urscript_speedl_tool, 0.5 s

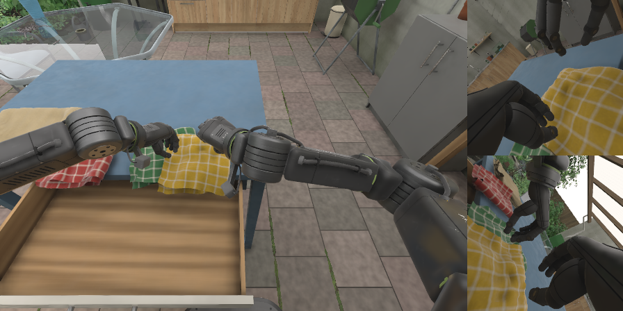R -51 363 342, -12 84 54, -76 -42 49, 26, tips 13 20 105, 17 58 106, 3 59 105, -11 59 102, -23 60 91. L -164 404 352, 7 99 13, -50 15 -85, 8, tips 13 -29 104, 18 -49 105, 3 -50 105, -11 -50 102, -23 -51 91. Base. Head 0 50. Camera 1270, 0 77 64, 100 0 0

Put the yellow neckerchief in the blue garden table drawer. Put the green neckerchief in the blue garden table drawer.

speedl(in_tool([0.001, 0.000, 0.000, 0.00, 0.00, 0.00]), a=5) # right
rq_move(174) # right
set_thumb([0.000, 0.000, 0.000]) # right
set_index([0.000, 0.000, 0.000]) # right
set_middle([0.000, 0.000, 0.000]) # right
set_ring([0.000, 0.000, 0.000]) # right
set_little([0.000, 0.000, 0.000]) # right
speedl(in_tool([-0.013, -0.002, -0.021, 0.16, 0.00, 0.00]), a=5) # left
rq_move(229) # left
set_thumb([0.000, 0.000, 0.000]) # left
set_index([0.000, 0.000, 0.000]) # left
set_middle([0.000, 0.000, 0.000]) # left
set_ring([0.000, 0.000, 0.000]) # left
set_little([0.000, 0.000, 0.000]) # left
set_base([0.000, 0.000, 0.000])
set_head([0.00, 0.00])
